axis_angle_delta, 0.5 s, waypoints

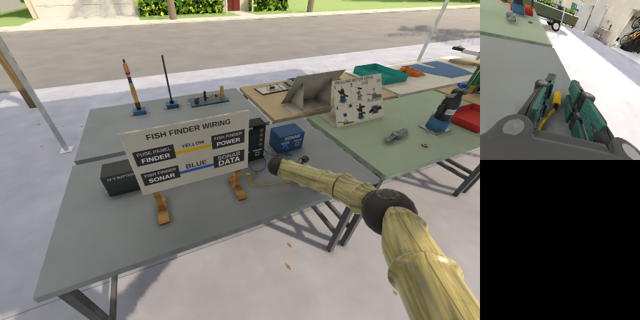R 950 -61 42, 33 -87 -36, -93 -36 0, 27. Base. Head 21 39. Camera 130 31 753, 73 28 -63, 36 -93 0

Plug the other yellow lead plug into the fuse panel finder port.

position: 0.0 0.0 -1.3; rotation: 0.07 -0.02 1.00 0.2
base: 0.0 0.0 0.0
head: -0.1 0.0
